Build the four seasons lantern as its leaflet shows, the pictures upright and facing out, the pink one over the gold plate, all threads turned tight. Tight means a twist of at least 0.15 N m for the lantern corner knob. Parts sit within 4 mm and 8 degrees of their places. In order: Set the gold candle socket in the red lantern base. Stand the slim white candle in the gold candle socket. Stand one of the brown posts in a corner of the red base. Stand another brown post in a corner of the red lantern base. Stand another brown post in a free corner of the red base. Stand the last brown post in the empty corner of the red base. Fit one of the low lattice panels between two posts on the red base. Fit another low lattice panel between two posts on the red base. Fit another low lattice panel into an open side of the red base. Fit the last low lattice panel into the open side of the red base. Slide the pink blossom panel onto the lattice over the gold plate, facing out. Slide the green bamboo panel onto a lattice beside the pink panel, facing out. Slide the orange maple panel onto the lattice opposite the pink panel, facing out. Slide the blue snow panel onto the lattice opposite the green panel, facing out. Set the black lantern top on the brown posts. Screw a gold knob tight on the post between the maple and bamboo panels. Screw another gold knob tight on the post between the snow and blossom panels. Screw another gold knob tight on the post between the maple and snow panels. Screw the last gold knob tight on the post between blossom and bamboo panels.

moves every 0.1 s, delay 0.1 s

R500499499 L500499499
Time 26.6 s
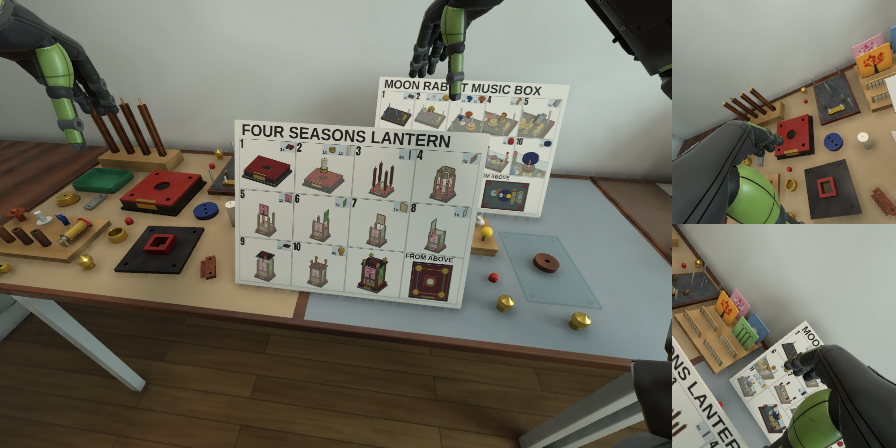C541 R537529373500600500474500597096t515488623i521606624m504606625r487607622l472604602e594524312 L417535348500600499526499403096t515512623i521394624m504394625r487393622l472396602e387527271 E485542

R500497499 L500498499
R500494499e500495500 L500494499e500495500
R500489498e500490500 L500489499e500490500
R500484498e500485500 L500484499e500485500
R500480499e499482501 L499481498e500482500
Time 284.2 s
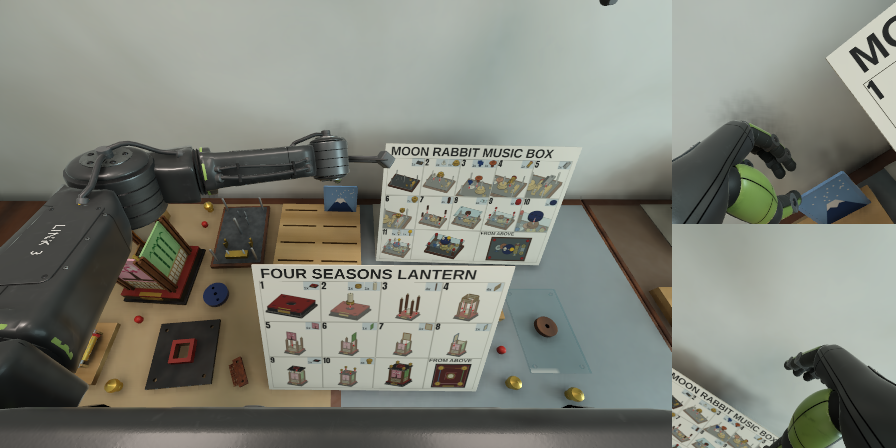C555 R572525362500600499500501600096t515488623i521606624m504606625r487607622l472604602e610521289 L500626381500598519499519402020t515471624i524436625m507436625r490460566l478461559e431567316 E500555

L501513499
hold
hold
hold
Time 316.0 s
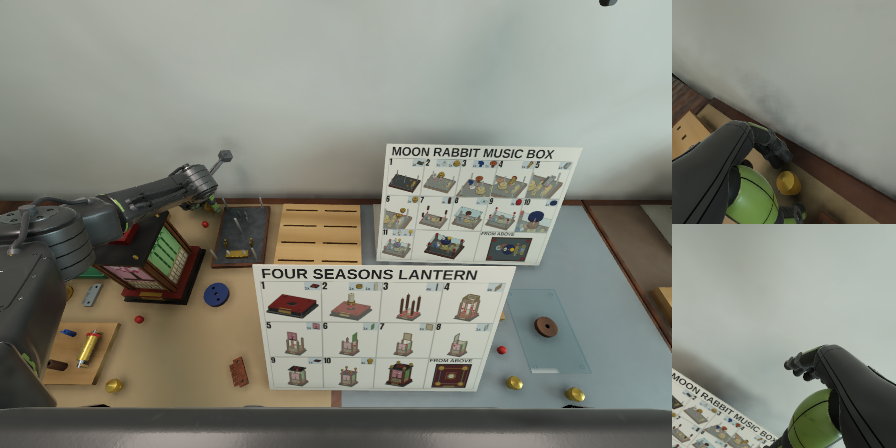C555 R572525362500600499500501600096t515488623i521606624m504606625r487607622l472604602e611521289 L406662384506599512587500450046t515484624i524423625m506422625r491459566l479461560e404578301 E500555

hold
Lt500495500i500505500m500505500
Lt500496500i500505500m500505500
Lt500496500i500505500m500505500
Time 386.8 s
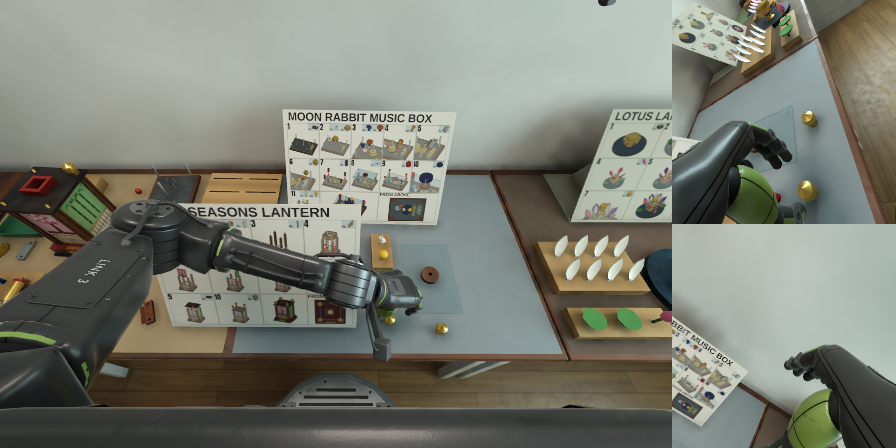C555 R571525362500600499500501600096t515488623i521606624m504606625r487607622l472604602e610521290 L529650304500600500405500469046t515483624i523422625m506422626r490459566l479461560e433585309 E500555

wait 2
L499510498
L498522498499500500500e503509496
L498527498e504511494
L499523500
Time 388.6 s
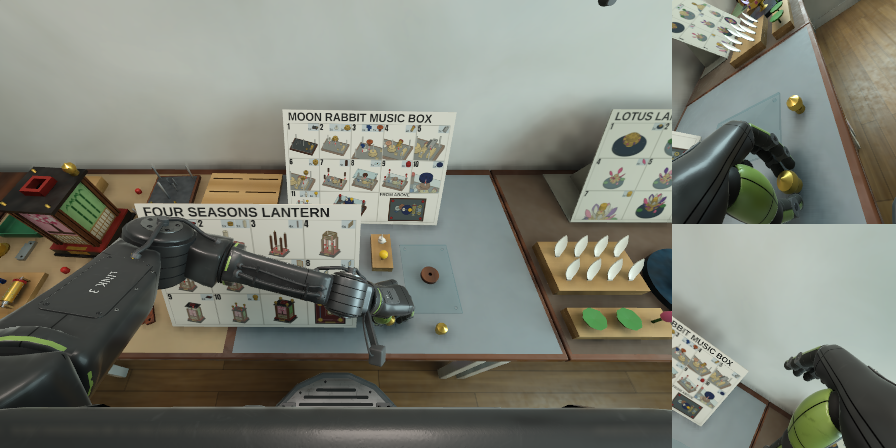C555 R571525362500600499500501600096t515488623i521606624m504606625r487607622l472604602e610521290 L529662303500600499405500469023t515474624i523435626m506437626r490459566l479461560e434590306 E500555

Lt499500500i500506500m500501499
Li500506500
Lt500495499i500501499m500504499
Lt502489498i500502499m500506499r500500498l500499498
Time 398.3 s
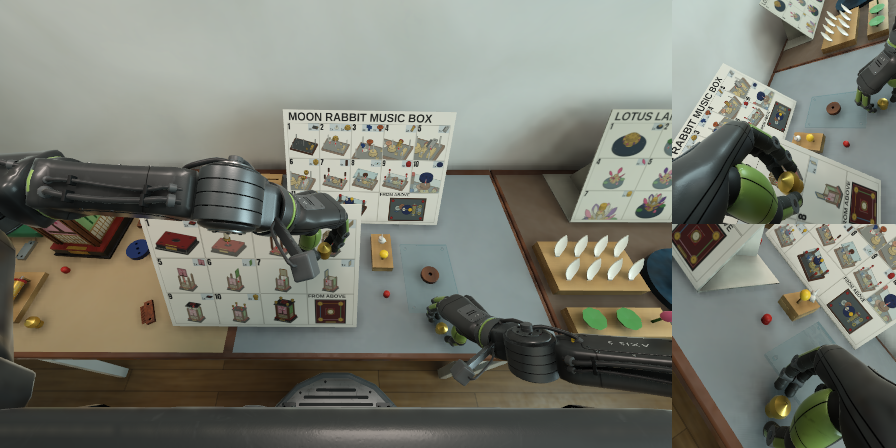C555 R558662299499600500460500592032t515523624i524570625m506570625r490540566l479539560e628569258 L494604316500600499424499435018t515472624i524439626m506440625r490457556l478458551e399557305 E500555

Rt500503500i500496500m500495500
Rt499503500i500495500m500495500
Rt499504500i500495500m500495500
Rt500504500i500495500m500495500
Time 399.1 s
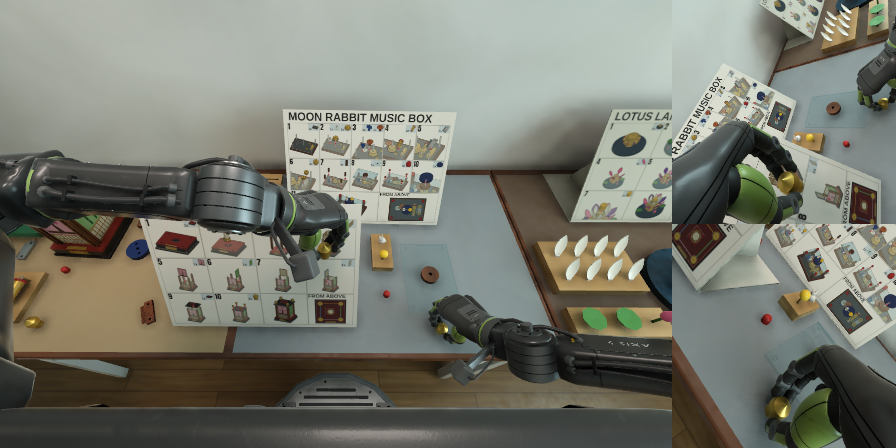C555 R558662299499600500460500592021t515526624i524561626m506562626r490540566l479539560e628569258 L494604316500600499424499435018t515472624i524439626m506440625r490457556l478458551e399557305 E500555

R500496499t501509498m500496498l501500497
R499491499t500509498i499495499m500495498r500500497
R499489499r500500497l501501497
Rr500500497
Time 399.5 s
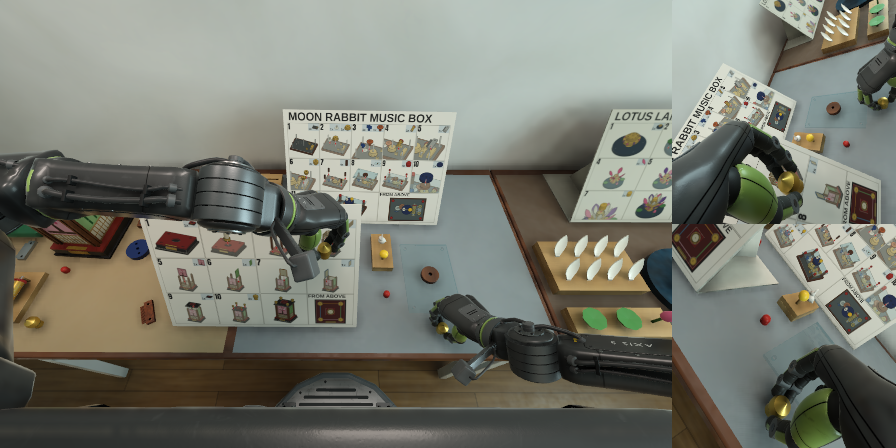C555 R558660299500600500460500592019t515528624i524562626m506561625r490540563l479539557e629568257 L494604316500600499424499435018t515472624i524439626m506440625r490457556l478458551e399557305 E500555

Rr500500497l500500498
R499499499t501510498r500500497l500500498
Rl500500498
R500491503r500501498l500501498 L496494502
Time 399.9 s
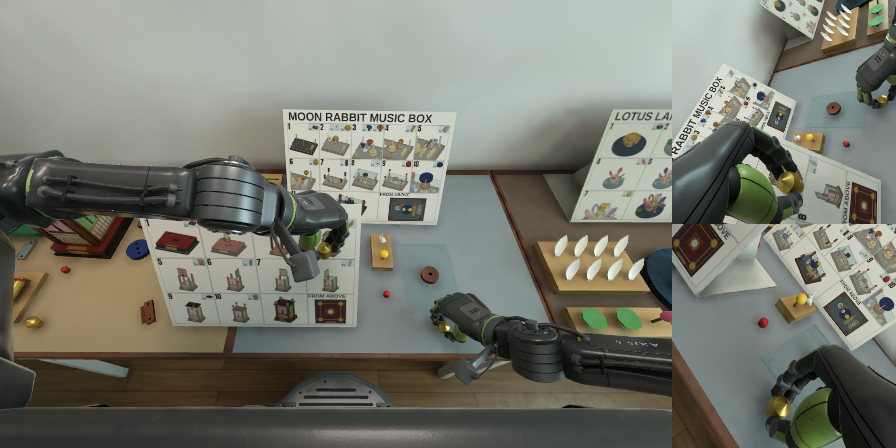C555 R558659299500600500460500592019t515528624i524561626m506561625r491540559l479540553e629568257 L494604316500600499424499435018t515472624i524439626m506440625r490457556l478458551e399557305 E500555

R503477508i499495498m500494498 L490486508
R506465516r499501499l500501499 L483479515
R509459523t501511497r499501499l500501499 L478474520
R512456529 L476472522500500500500
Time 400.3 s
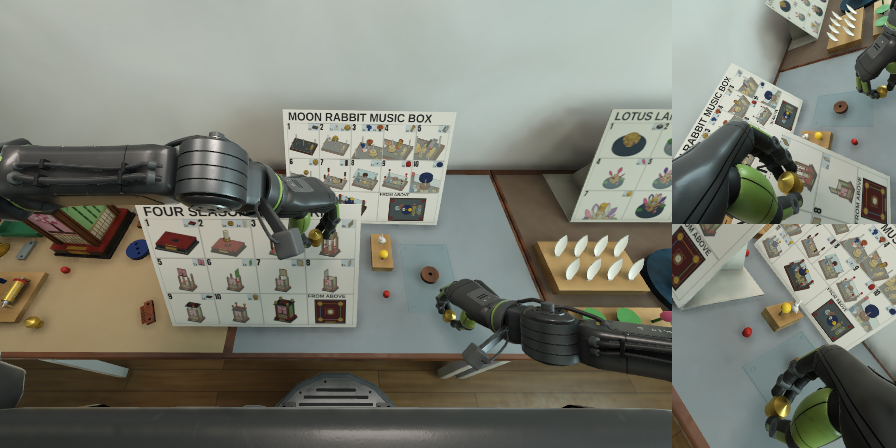C555 R560649304499600500460500592018t515528625i523561625m506561626r490541557l479541552e630563255 L489598321500600499424499435018t515472624i524439626m506440625r490457556l478458551e395553302 E500555

R513455531r500501499 L475472523
R513456531t500511497i499494498r500501499 L477474521
R514456530r500502499 L480476519
R515456528t500512497 L483481516
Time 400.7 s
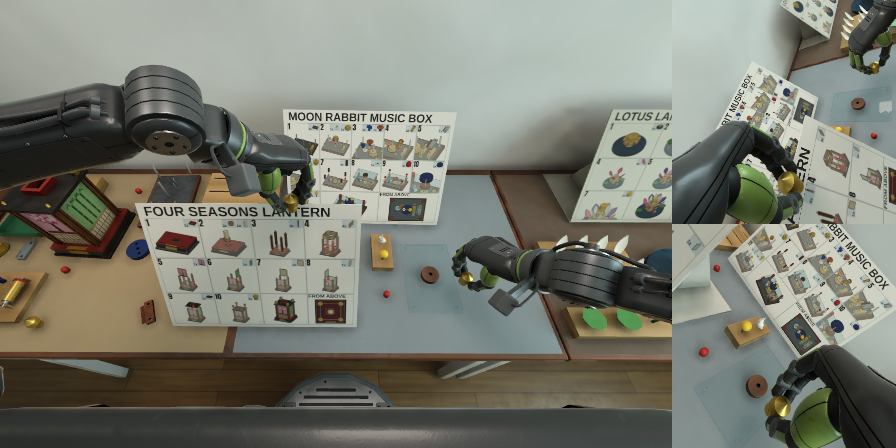C555 R567628319500600500460500592018t515528624i523561625m506561626r490542556l478542551e633553251 L479586331500600499424499435018t515472624i524439626m506440625r490457556l478458551e387546296 E500555

R516454527 L484485514e494491493
R516453525 L488490509
R516453521 L494495504
R517452517
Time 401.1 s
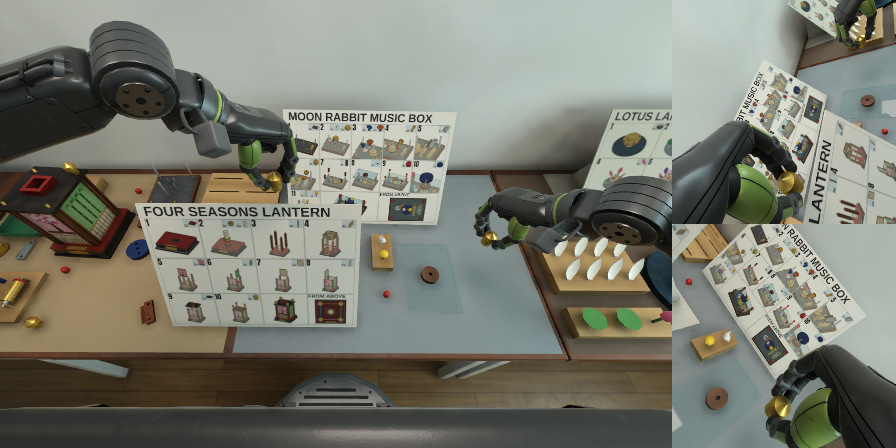C555 R574608330500600500460500592018t515528624i523561625m506561626r490543556l478542551e633549250 L474582336500600499424499435018t515472624i524439626m506440625r490457556l478458551e385544293 E500555

R518449513
R519448507
R519448501
R519448495
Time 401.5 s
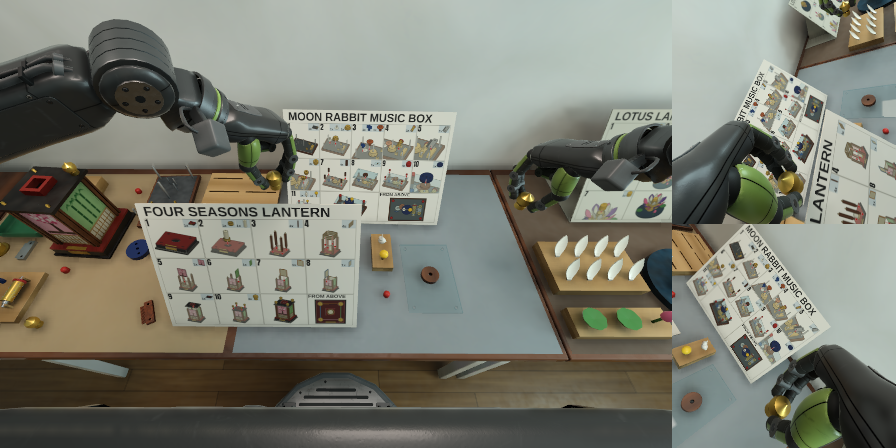C555 R582586334499600500460500592018t515528624i523561625m506561626r490543556l478542551e633547248 L474582336500600499424499435018t515472624i524439626m506440625r490457556l478458551e385544293 E500555

R519449490
R519450485
R518452480
R517457478
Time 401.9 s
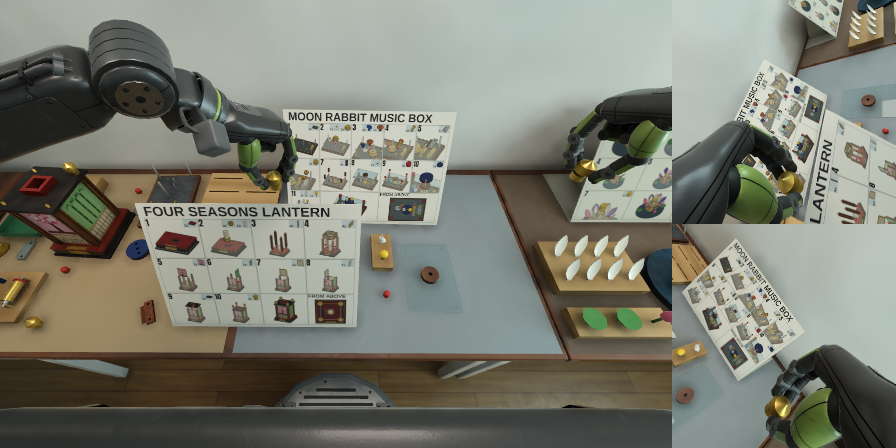C555 R591565328499600500460499591018t515528624i523561625m506561626r490543556l478542551e633545244 L474582336500600499424499435018t515472624i524439626m506440625r490457556l478458551e385544293 E500555

R516463478
R513474480
R511485482
R507493487
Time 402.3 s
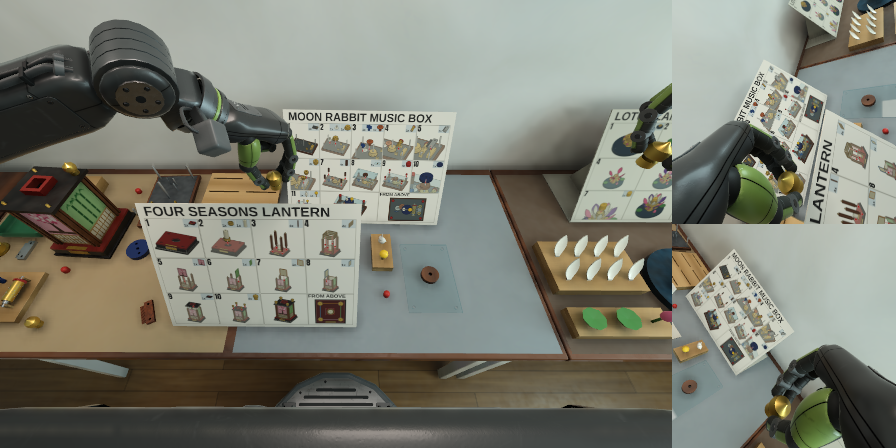C555 R597554320499600500460499591018t515528624i523561625m506561626r490543556l478542551e633545239 L474582336500600499424499435018t515472624i524439626m506440625r490457556l478458551e385544294 E500555

Re501502499
R500499498
hold
hold
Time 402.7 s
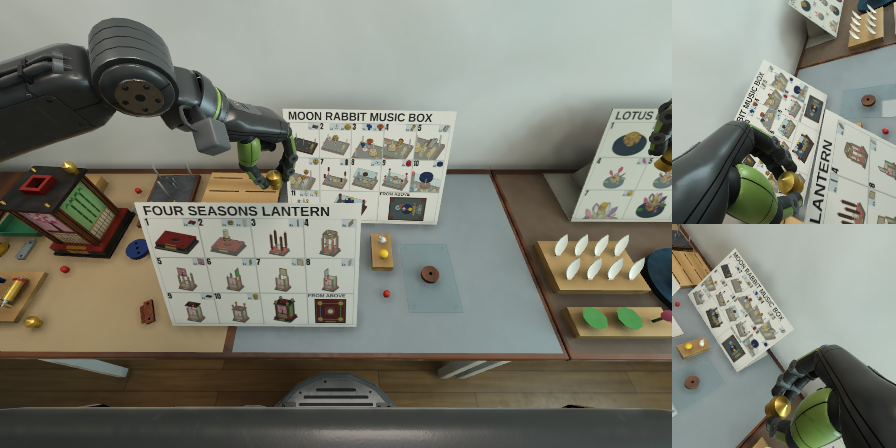C555 R598553319499600500460500591018t515528624i523561625m506561626r490543556l478542551e633545238 L474581336500600499424499435018t515472624i524439626m506440625r490457556l478458551e385543294 E500555

hold
Lt500488497i499505498m500509496
R498498498 L498499498
hold
hold
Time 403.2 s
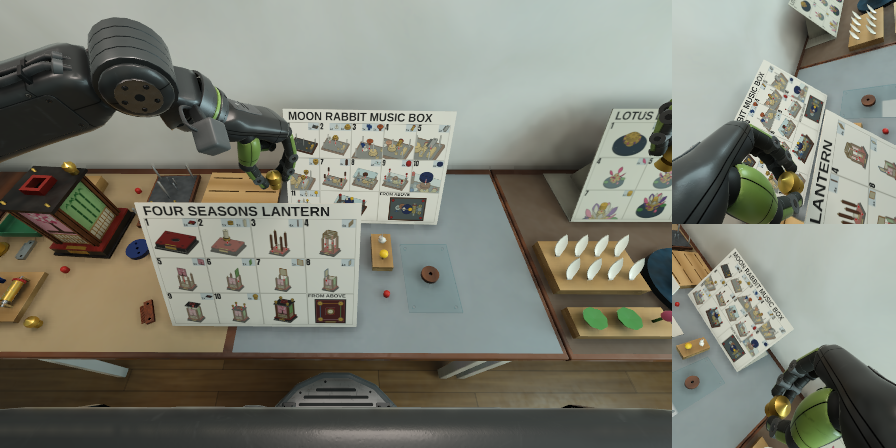C555 R598553319499600500460500591018t515528624i523561625m506561626r490543556l478542551e633545238 L474581336500600499424499435018t515473624i524439625m507440625r490457556l478458551e385543293 E500555

hold
R499499498 B500502500
B501507500
Rt502512497i500495499m499493497 B503515500
B504523500
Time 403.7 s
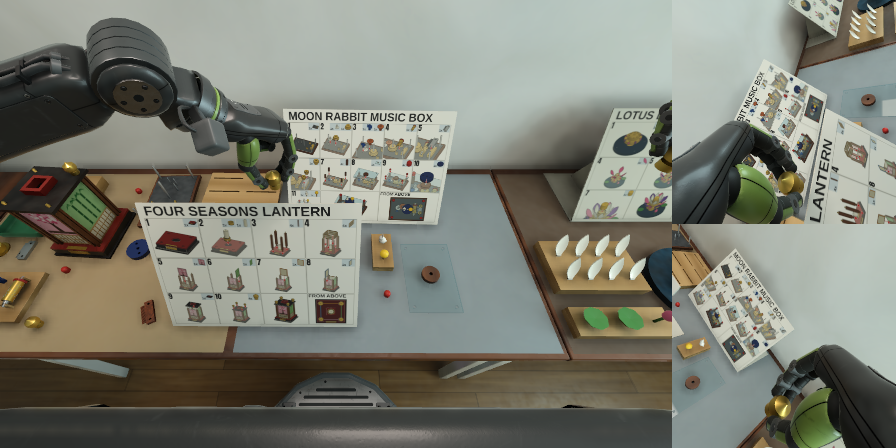C555 R598554318499600500460500592018t515528624i524561625m506561626r490543556l478542551e631545238 L473581336500600499424499435018t515473624i524439625m507440625r490457556l478458551e383543294 E500555

B505531500
B506538500
B507544500
B508550500
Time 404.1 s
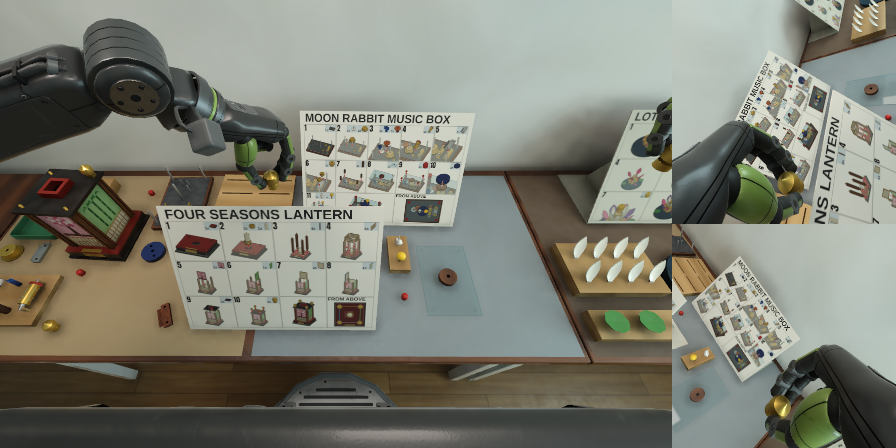C555 R597553319499600500460500591018t516528624i524561625m506561625r490543556l478542551e630545239 L473581336500600499424499435018t515473624i524439625m507440625r490457556l478458551e381544293 E500555

B509555501
B510560501
B511564500
B511567500
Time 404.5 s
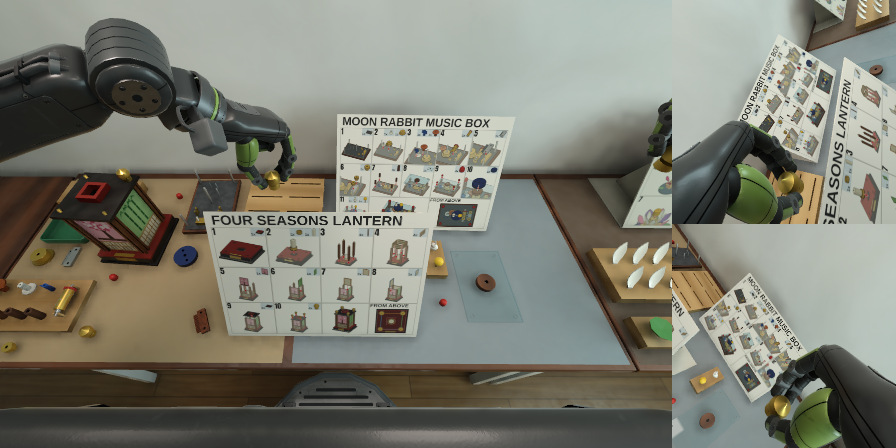C555 R597553318499600500460500591018t516528624i524561625m506561625r490543556l478542551e633545238 L473581336500600499424499435018t515473624i524439625m507440625r490457556l478458551e384544293 E500555

B511568500
B511569501
B511569500
B511568500
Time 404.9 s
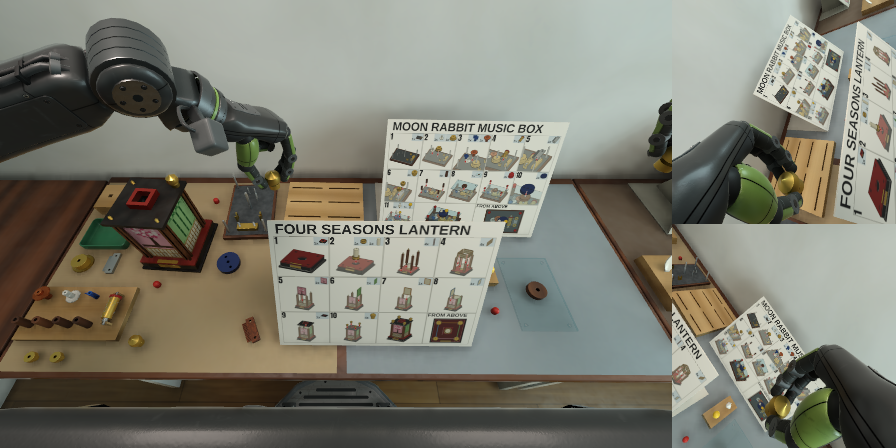C555 R598553318500600500460500591018t516528624i524561625m506561625r490543556l478542551e633545238 L474581336500600499424499435018t515473624i524439625m507440625r490457556l478458551e385543293 E500555

Rt500512497m500494498 B511567500
B510564501
B510559501
B509556500
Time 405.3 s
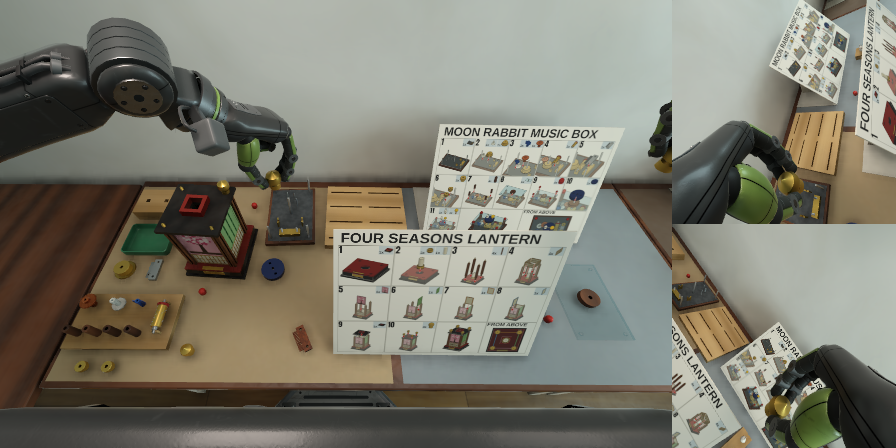C555 R598553318500600500460500592018t515528624i524561626m506561626r490543556l478542551e631545238 L474581336500600499424499435018t515473624i524439625m507440625r490457556l478458551e383543294 E500555

B508550500
B507545500
B507537500
B505531500
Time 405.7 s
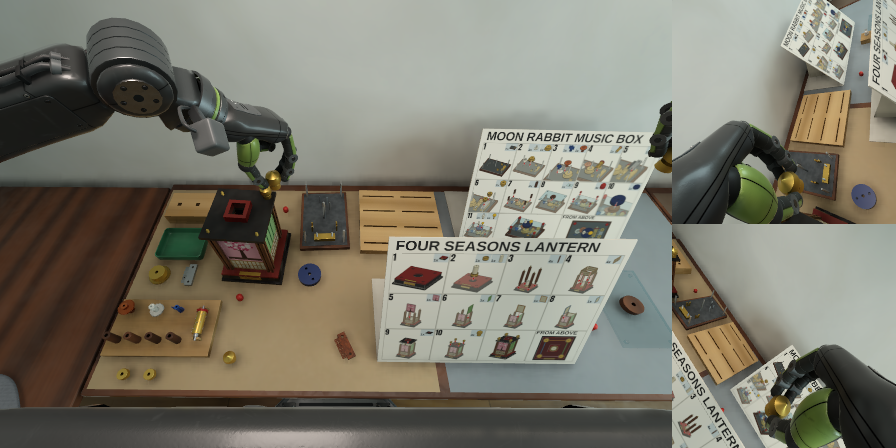C555 R598553318500600500460500591018t515528624i524561626m506561626r490543556l478542551e633545238 L474581336500600499424499435018t515473624i524439625m507440625r490457556l478458551e384543294 E500555

B504523500
B503516500
B501508500
hold
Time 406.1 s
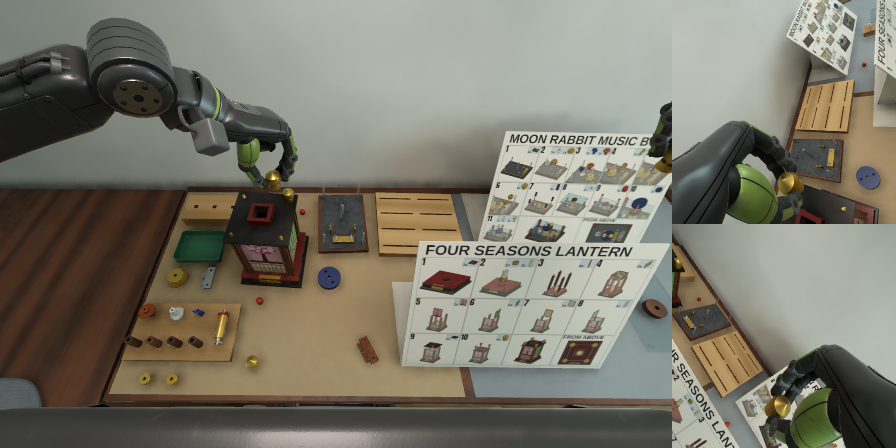C555 R598553318500600500460500591018t515528624i524561626m506561626r490543556l478542551e634545237 L474581336500600499424499435018t515473624i524439625m507440625r490457556l478458551e386543293 E500555

Lt501488497i499504499m499509496
hold
hold
hold
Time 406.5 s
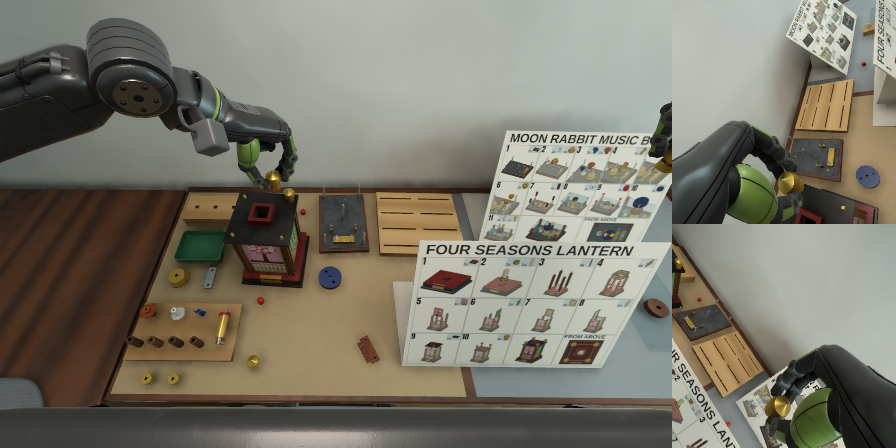C555 R598553318499600500460500592018t515528624i524561626m506561626r490543556l478542551e633545238 L474581336500600499424499435018t516473624i524439625m507441625r490457556l478458551e385543294 E500555

hold
hold
hold
hold
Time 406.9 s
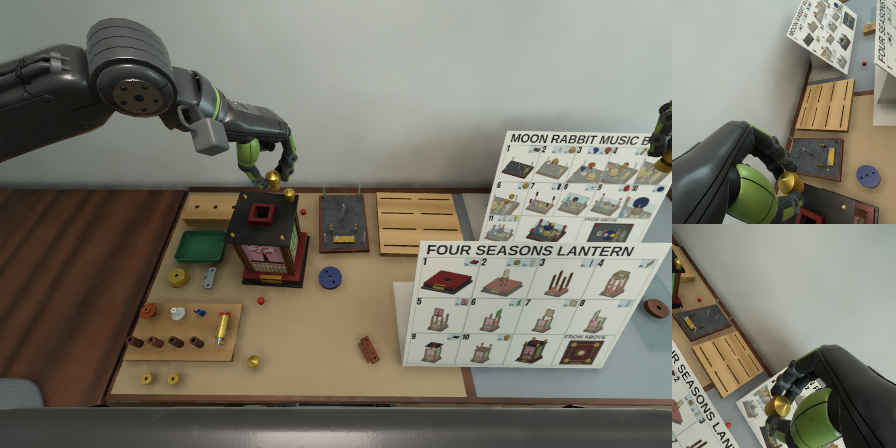C555 R598553318500600500460500591018t515528624i524561626m506561626r490543556l478542551e634545238 L474581336500600499424499435018t516473624i524439625m506441625r490457556l478458551e385543293 E500555

L488505497500497500500
L476513496501493500500
L466520495501490500500
Rt499512497i498494498 L462524494501489500500
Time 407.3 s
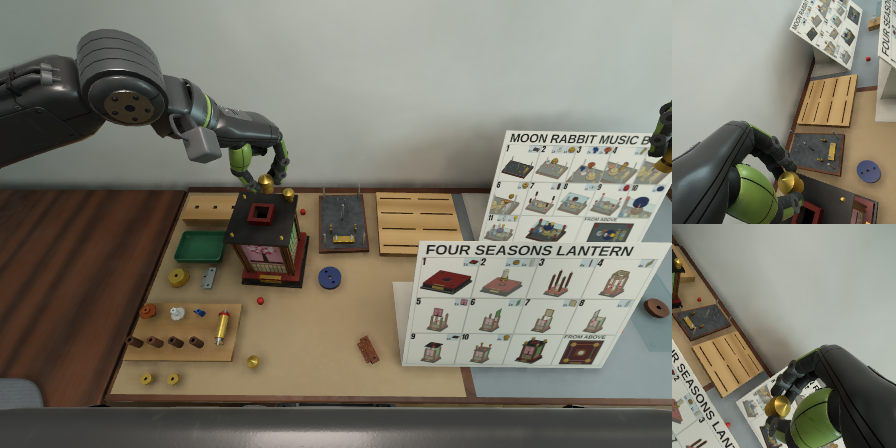C555 R598553318499600500460500591018t515528624i524561626m506561626r490543556l478542551e633545238 L469584335500600499427499432018t516473624i524439625m506441625r490457556l478458551e381545289 E500555

L462527494501489501500
L465529494501489501500
L471529495501489501500
L479527497501491501500
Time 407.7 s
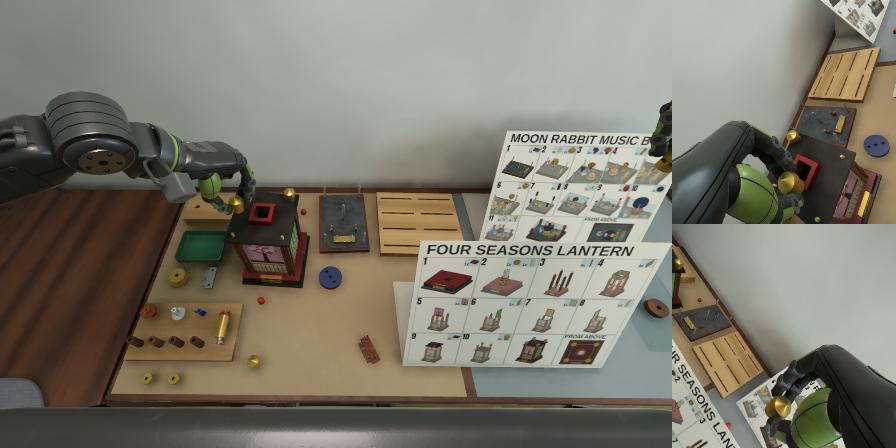C555 R598553318499600500460500591018t514528624i523561625m506561626r490543556l478542551e634545238 L452597333499600501441500419018t516473624i524439625m506441625r490457556l478458551e372550273 E500555

L487526498501493501500
L492523498501494500500
L497513498501496500500
Lt499488497
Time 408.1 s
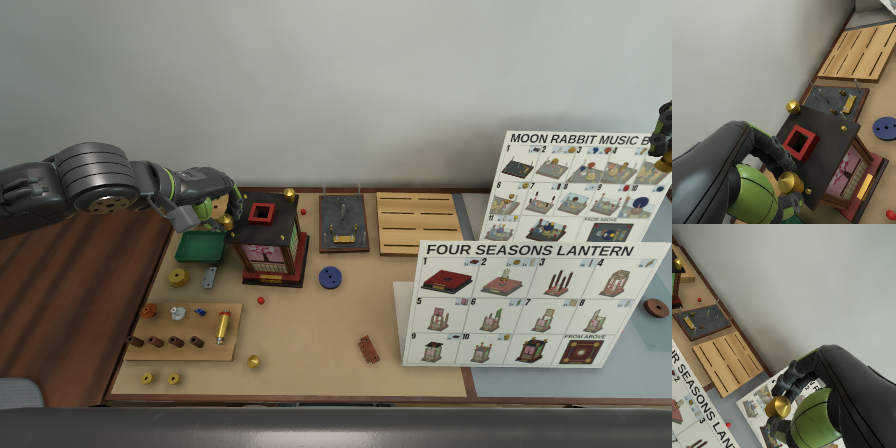C555 R598553319499600500460500591018t514528624i523561625m506561626r490543556l478542551e634545238 L447608332498600502450501414018t516473624i524439625m506441625r490457556l478458551e371553270 E500555

hold
hold
hold
hold
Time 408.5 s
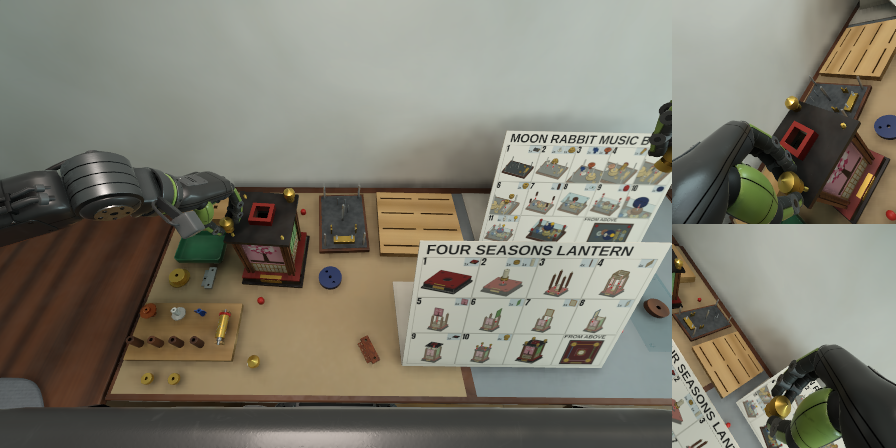C555 R598553319499600500460500591018t514528624i523561625m506561626r490543556l478542551e634545238 L447608332498600502450501413018t516473624i524439625m506441625r490457556l478458551e371553270 E500555

L499499500
hold
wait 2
L500505499
L500511499
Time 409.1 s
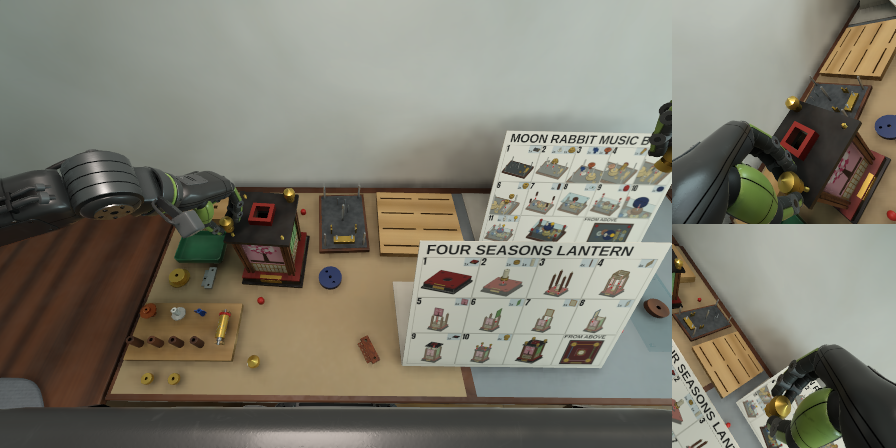C555 R598553319499600500460500591018t514528624i523561625m506561626r490543556l478542551e634545238 L447608333498600502450501413018t516473624i524439625m506441625r490457556l478458551e371554271 E500555

L499511499
L499508499
hold
hold
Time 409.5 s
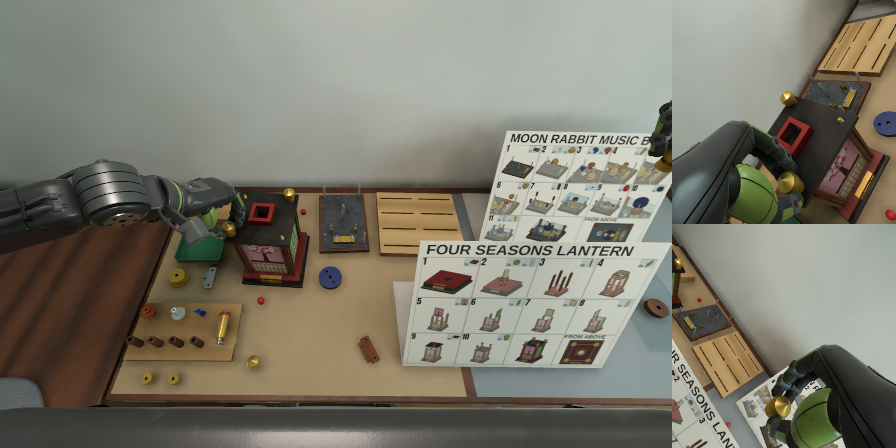C555 R598553319499600500460500591018t514528624i523561625m506561626r490543556l478542551e634545238 L447613333498600502450501413018t516473624i524439625m506441625r490457556l478458551e372555271 E500555

Rt501512497m500493497 L500499498
hold
L500499499500502500500e500496501
L499499499499514500500e498489499
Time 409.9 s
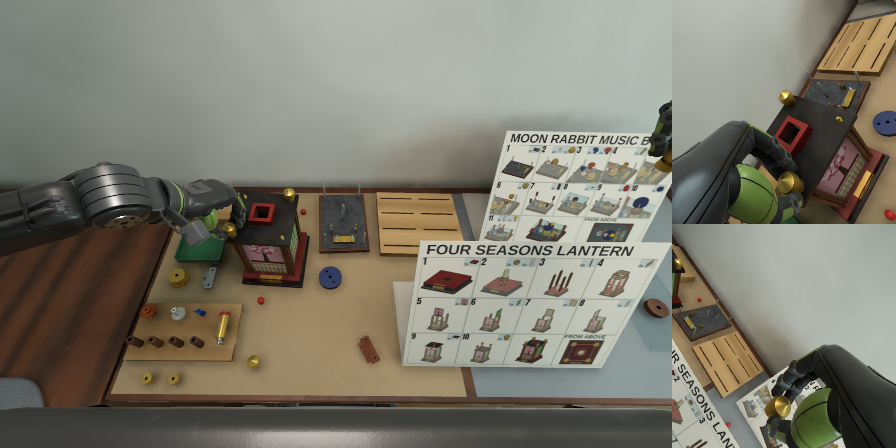C555 R598553319499600500460500591018t514528624i523561625m506561626r490543556l478542551e634545238 L447613332498600502450501414018t516473624i524439625m506441625r490457556l478458551e372555271 E500555

L499499499497528499500
L498499500497534499500
L498499500499535499500
L499499499500537500500
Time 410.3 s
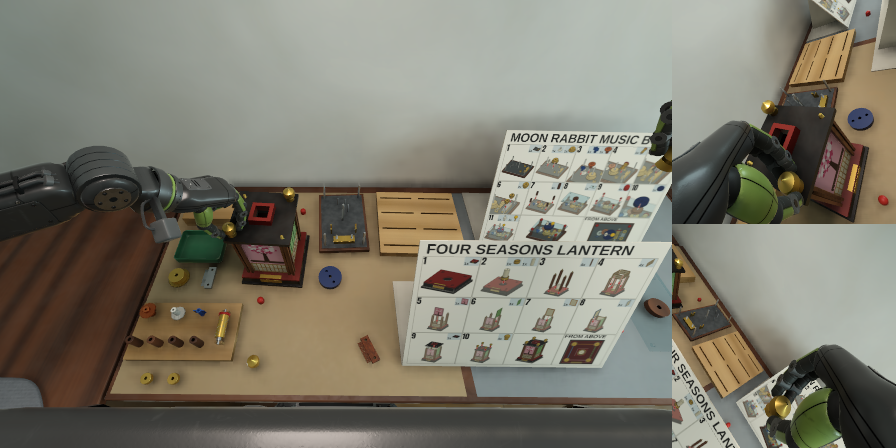C555 R598553319499600500460500591018t514528624i523561625m506561626r490543556l478542551e633545238 L447613332499600499420498440018t516473624i524439625m506441625r490457556l478458551e372551272 E500555

L500499499500540500500
L500499499500544500500
L499499498501548500500
L500499498501551500500t498488497i500504499
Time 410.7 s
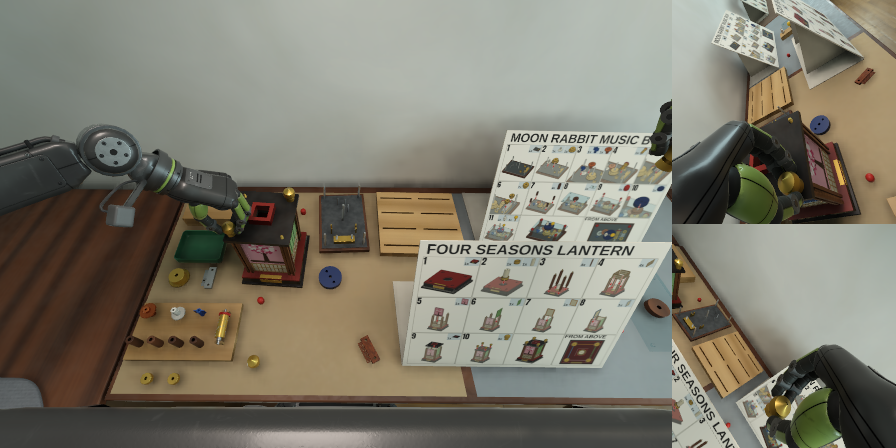C555 R598553319499600500460500591018t514528624i523561625m506561626r490543556l478542551e634545238 L447613333499600499400499496018t516473624i524439625m506441625r490457556l478458551e377554281 E500555

L500499499500553500500e527503538
L500499499500553501500
L499499499501553501500
L499499499501553501500e531495531
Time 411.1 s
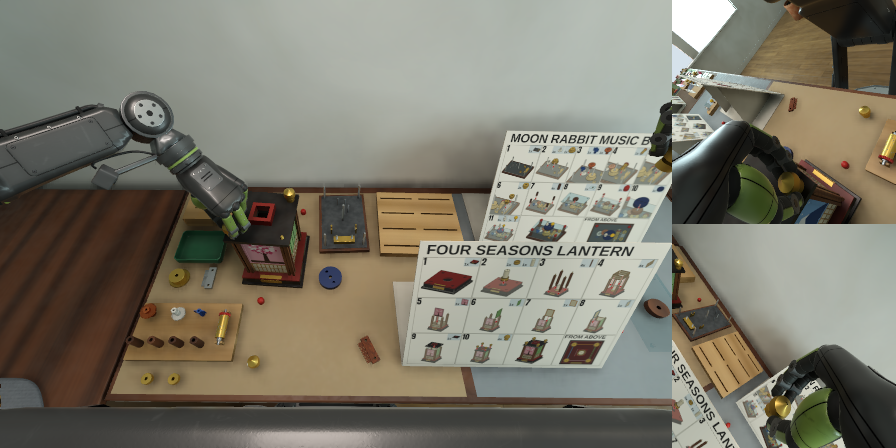C555 R598553318500600500460500591018t514528624i523561625m506561626r490543556l478542551e634545238 L447613332499600500426499567018t516473624i524439625m506441625r490457556l478458551e388556296 E500555

L499499499501553501500
L499499499501553501500e530492525
L499499499501553501500e527485521
L499499500501552501500e526475519
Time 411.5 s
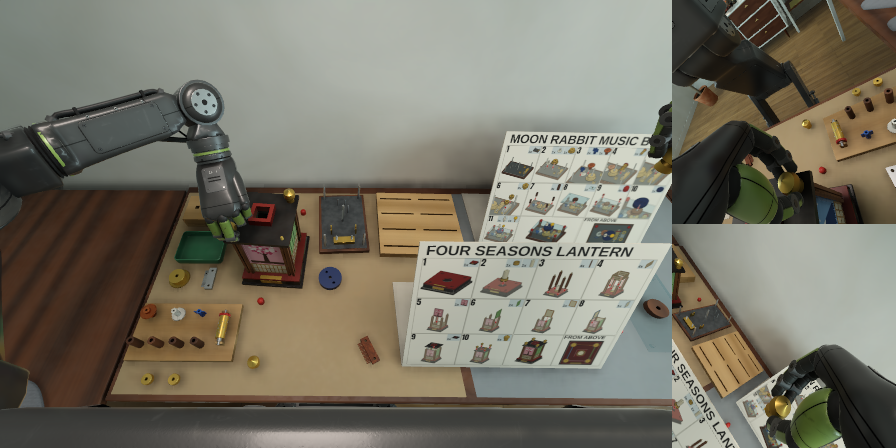C555 R598553318499600500460500591018t514528624i523561625m506561626r490543556l478542551e633545237 L447613332501600501494499600018t516473624i524439625m506441625r490457556l478458551e400552306 E500555

L499499500501553501500e524472515
L498499500501553501500e519474510
L498499500501548501500t498491498i499502499m500506497e516474507
L499499499501528501500t500497500i500501500m500502500
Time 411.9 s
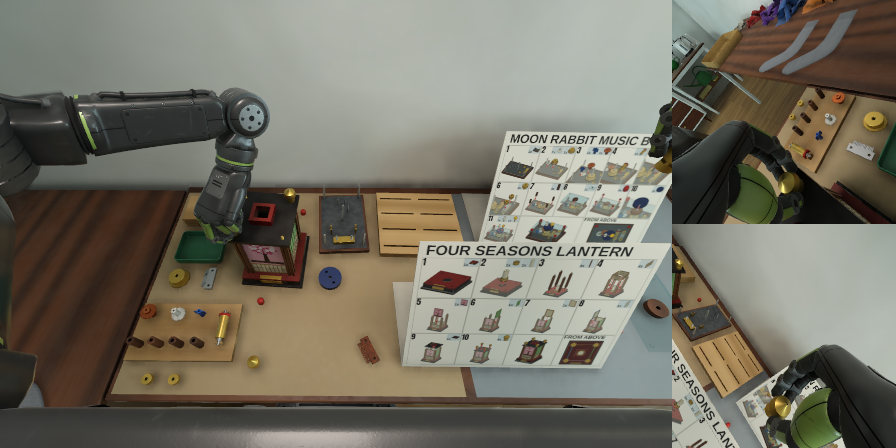C555 R598553318499600500460500591018t514528624i523561625m506561626r490543556l478542551e633545237 L447613332501600500565499576018t516473624i524439625m506441625r490457556l478458551e409541311 E500555

L499499499t500501500i500499500m500499500
Lt500503500i500497500m500497500
Lt500505500i500493500m500493500r500500501
L499500499501499500500t499508500i500488500m500486500r500501502l500500503
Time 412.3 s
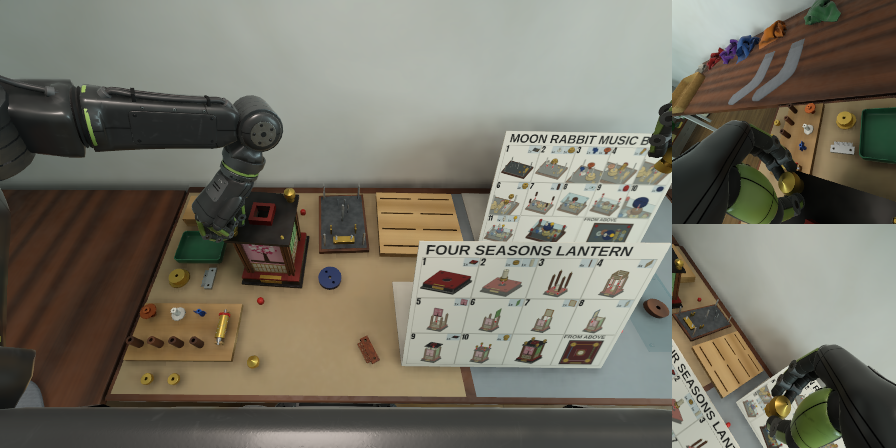C555 R598554318499600500460500591018t514528624i523561625m506561626r490543556l478542551e633545238 L447613332500600501576499565023t516475625i524437625m506438625r490457556l478458551e409540311 E500555

L499500499500493500500t499503500i500492500m500490500r500502506l501502505
L499499499500475500500r500501504l500501503e498502499
L499499499500456499500r500503504l501502504
L499499499500447499500r500502504e486506493
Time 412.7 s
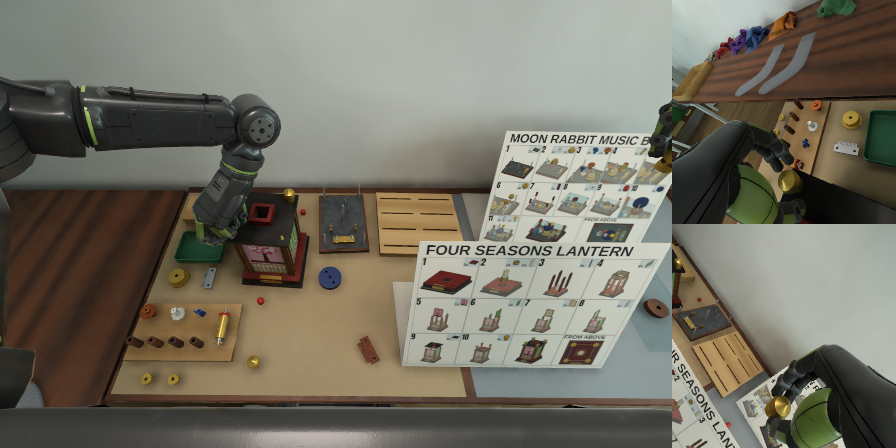C555 R598553318499600500460500591018t514528624i523561625m506561626r490543556l478542551e633545238 L447613332500600501558499582038t515480625i524427625m507427625r490459561l478460555e407541311 E500555

L498499499500447499500m500501500l501501503
L498499499500447500500
L499500499499446500500r500499501l500500502e474505483
L499499499500445499500r500499501l500500501
